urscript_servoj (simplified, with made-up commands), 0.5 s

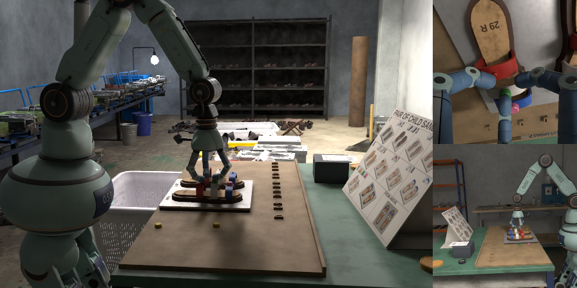R joints 9 24 118 2 32 -56, 420 -70 942, 1 0 -100, 70 71 1, 27, tips 0 -21 132, 19 11 133, -18 10 131. Torso joints 309. Base. Camera 593 -1249 1299, -12 97 -21, 99 12 -1
servoj([0.1606, 0.4244, 2.0586, 0.0264, 0.5557, -0.9780])
rq_move(207)
set_thumb([0.000, -0.021, 0.132])
set_index([0.019, 0.011, 0.133])
set_middle([-0.018, 0.010, 0.131])
set_torso([0.309])
set_base([0.000, 0.000, 0.0000])

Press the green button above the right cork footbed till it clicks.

servoj([0.2075, 0.4008, 2.0174, 0.0334, 0.6268, -1.0388])
set_thumb([0.000, -0.022, 0.132])
set_index([0.019, 0.011, 0.132])
set_middle([-0.019, 0.011, 0.132])
